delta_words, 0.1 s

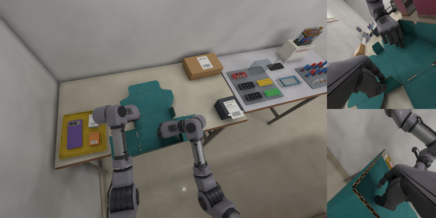R 36 793 282, -32 90 29, -91 -20 -37, 9, tips 15 30 124, 22 64 126, 5 44 74, -11 40 66, -27 38 59. L -121 747 338, -7 98 20, -91 2 -40, 0, tips 14 -38 124, 21 -50 125, 5 -44 73, -11 -40 65, -27 -38 58. Base. Camera 1634, 5 88 48, 100 -5 0

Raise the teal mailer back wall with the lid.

R right 3 down 13 near 2 tipnear 1 open 20t504480502i500500500m500500500r500500500l500499500 L right 11 up 4 near 24 tipaway 1 ccw 1 tipright 1 open 1t503479491i498521488m500500497r500500497l500500497
